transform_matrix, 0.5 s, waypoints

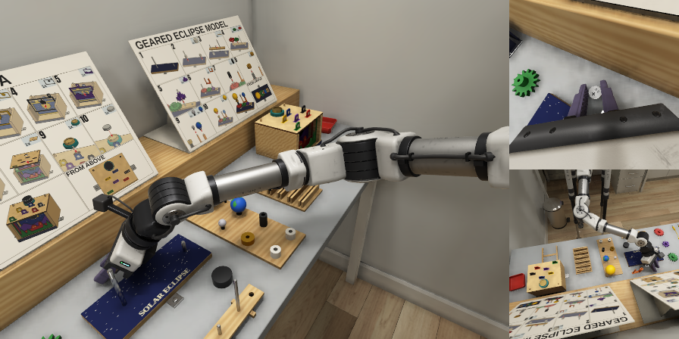R 857 391 768, 47 52 -71, 74 -67 -1, 23. Base. Camera 348 462 1260, 60 -58 -55, -71 -70 -4
matrix: 0.479 0.742 0.469 0.857 0.525 -0.671 0.524 0.391 0.704 -0.005 -0.711 0.768; gripper: 0.023
base: 0.000 0.000 0.000

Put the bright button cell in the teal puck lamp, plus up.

matrix: 0.479 0.742 0.469 0.862 0.525 -0.671 0.524 0.352 0.704 -0.005 -0.711 0.817; gripper: 0.021
